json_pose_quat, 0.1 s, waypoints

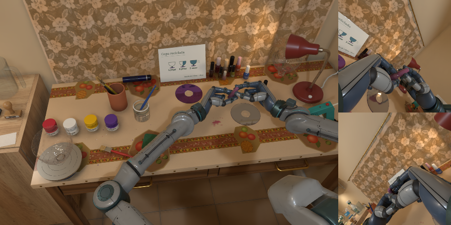R 619 -32 937, 14 99 -3, 98 -13 13, 8, tips 14 35 122, 23 58 122, 7 58 124, -8 29 63, -17 31 56. L 621 -23 906, -2 -100 -2, -99 2 -11, 0, tips 14 -41 121, 24 -57 122, 6 -54 121, -8 -29 63, -17 -31 56. Camera -84 227 1654, 65 -1 -76, -4 -100 -2
{"right": {"position": [0.619, -0.032, 0.937], "rotation": [0.421, -0.509, -0.506, -0.554], "gripper": 0.008, "thumb": [0.014, 0.035, 0.122], "index": [0.023, 0.058, 0.122], "middle": [0.007, 0.058, 0.124], "ring": [-0.008, 0.029, 0.063], "little": [-0.017, 0.031, 0.056]}, "left": {"position": [0.621, -0.023, 0.906], "rotation": [0.472, 0.471, -0.537, 0.516], "gripper": 0.000, "thumb": [0.014, -0.041, 0.121], "index": [0.024, -0.057, 0.122], "middle": [0.006, -0.054, 0.121], "ring": [-0.008, -0.029, 0.063], "little": [-0.017, -0.031, 0.056]}}

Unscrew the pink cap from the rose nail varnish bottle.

{"right": {"position": [0.620, -0.032, 0.939], "rotation": [0.420, -0.509, -0.505, -0.557], "gripper": 0.000, "thumb": [0.014, 0.053, 0.115], "index": [0.023, 0.055, 0.121], "middle": [0.006, 0.049, 0.119], "ring": [-0.009, 0.029, 0.062], "little": [-0.016, 0.031, 0.057]}, "left": {"position": [0.620, -0.024, 0.905], "rotation": [0.471, 0.471, -0.538, 0.517], "thumb": [0.014, -0.042, 0.119], "index": [0.023, -0.057, 0.122], "middle": [0.007, -0.054, 0.121], "ring": [-0.008, -0.029, 0.064]}}
